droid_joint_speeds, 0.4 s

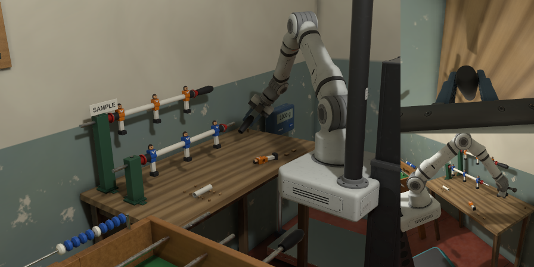R joints 34 44 99 -112 -36 -29, 649 -244 108, 55 29 -78, -68 -38 -62, 32. Torso joints 526. Base. Camera -644 1293 692, 69 -65 -30, -70 -71 -5

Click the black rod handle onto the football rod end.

[0.11, 0.04, 0.11, 0.15, -0.54, 0.12, 0.80, 0.000, 0.000, 0.000, 0.000]
